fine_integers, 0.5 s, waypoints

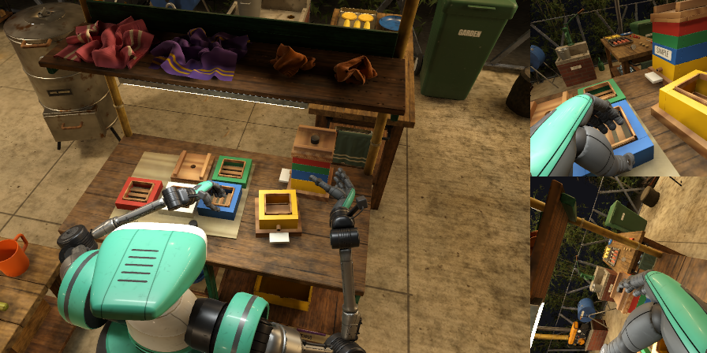R 524 -293 397, 63 77 10, 75 -56 -36, 96, tips 15 -12 123, 21 106 124, 4 106 125, -13 107 122, -28 104 102. L 560 83 98, 20 -47 -86, -98 -9 -18, 44, tips 15 -17 124, 21 -76 126, 4 -76 126, -12 -77 122, -27 -78 110. Base. Camera -303 -376 1264, 65 21 -73, 31 -95 0
52403,-29346,39728,-16093,-4312,-14945,9600,1495,-1203,12307,2111,10564,12424,395,10633,12533,-1254,10668,12163,-2812,10436,10223,55970,8347,9776,20549,-19637,7125,4412,1494,-1716,12434,2087,-7631,12569,354,-7626,12558,-1234,-7701,12163,-2720,-7806,10960,0,0,0

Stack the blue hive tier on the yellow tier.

52405,-29341,39729,-16093,-4314,-14946,9600,1492,-1200,12307,2112,10562,12425,393,10631,12533,-1256,10666,12164,-2813,10435,10223,56000,8450,5555,20624,-19739,7043,4461,1499,-1724,12435,2084,-7635,12567,357,-7631,12554,-1232,-7717,12210,-2725,-7820,10959,5,21,1
